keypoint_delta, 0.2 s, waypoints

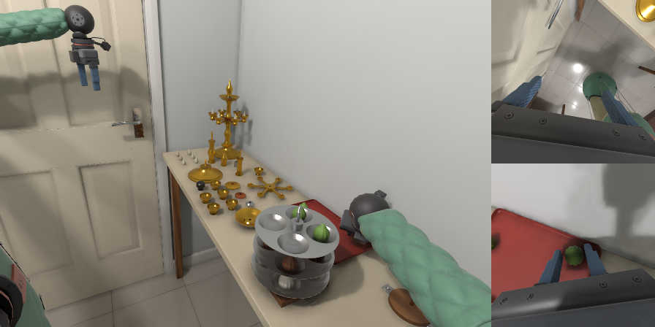R 372 493 638, 29 76 57, 89 0 -46, 40. L -557 164 998, 0 100 0, 73 0 -68, 110. Base. Camera 521, 3 40 91, 100 -6 0

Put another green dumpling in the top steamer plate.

R500500500509500496491500505 L499500500501500500501500500
